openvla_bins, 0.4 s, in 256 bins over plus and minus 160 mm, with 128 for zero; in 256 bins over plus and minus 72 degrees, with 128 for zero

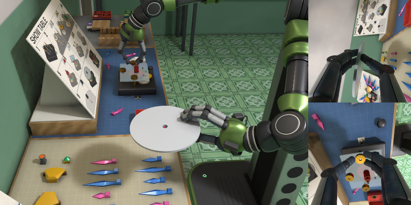R -84 -166 1226, -2 83 56, 100 1 2, 19, tips 0 -19 146, 12 17 147, -12 17 147. L 80 39 751, -91 -36 20, -18 78 60, 0, tips 0 9 144, 12 -7 146, -12 -6 146. Base. Camera 625, 2 -83 -56

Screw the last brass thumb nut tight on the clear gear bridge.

129 128 128 126 182 163 0 128 148 118 128 116 122 128 117 122 128 128 128 128 128 128 0 128 128 128 128 128 128 128 128 128 128 128 128
